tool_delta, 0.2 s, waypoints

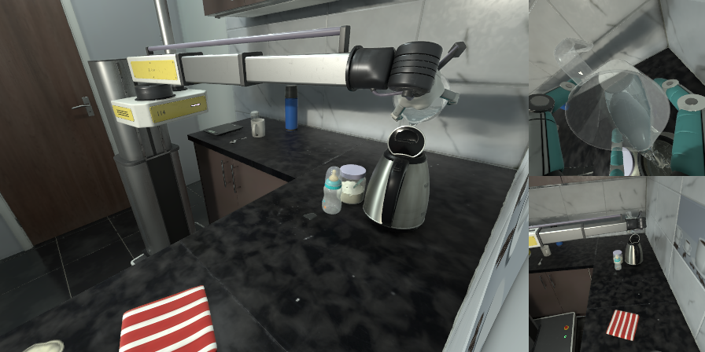R 389 130 655, 55 34 76, 15 86 -49, 109, tips 0 -62 147, 54 32 147, -54 32 147. Camera 462, -3 45 89, 100 6 0

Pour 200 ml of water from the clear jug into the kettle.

R501495496503501500485t500521499i466478495m535480496
